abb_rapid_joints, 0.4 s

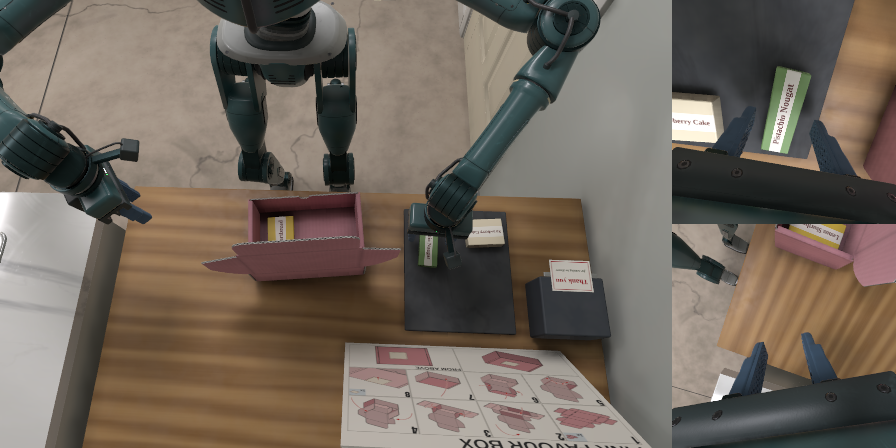R joints 81 46 -71 100 -86 96 -74, 468 -183 220, -2 19 -98, 80 59 10, 41. L joints 85 62 -107 97 -96 68 -147, 450 345 45, 1 0 -100, -7 -100 0, 64. Torso joints 469. Base. Camera 724 186 920, -32 -4 -95, -5 100 -3
T_ROB_R: MoveAbsJ [81.2,46.4,-70.8,100.0,-86.5,95.6,-73.7], vmax, fine, tool0;
T_ROB_R: g_MoveTo 41.1;
T_ROB_L: MoveAbsJ [85.0,62.2,-107.3,97.2,-96.0,68.2,-147.3], vmax, fine, tool0;
T_ROB_L: g_MoveTo 64.4;
Set_torso [468.7];
Set_base [0.0,0.0,0.0];

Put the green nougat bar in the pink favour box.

T_ROB_L: MoveAbsJ [82.4,61.0,-107.7,95.4,-97.1,65.5,-147.3], vmax, fine, tool0;
Set_base [0.1,0.0,0.0];
